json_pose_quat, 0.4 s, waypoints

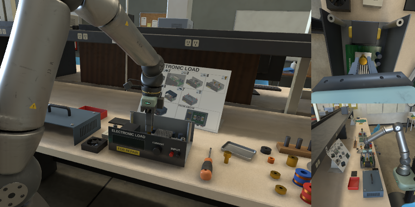R 456 -147 82, 0 0 -100, 99 13 0, 24. Base. Camera -194 -362 388, 91 28 -30, 31 -95 6
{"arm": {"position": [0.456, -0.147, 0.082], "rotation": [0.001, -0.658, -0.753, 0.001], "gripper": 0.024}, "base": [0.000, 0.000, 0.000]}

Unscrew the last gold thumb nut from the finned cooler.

{"arm": {"position": [0.456, -0.148, 0.082], "rotation": [0.003, -0.391, -0.920, 0.000], "gripper": 0.000}}
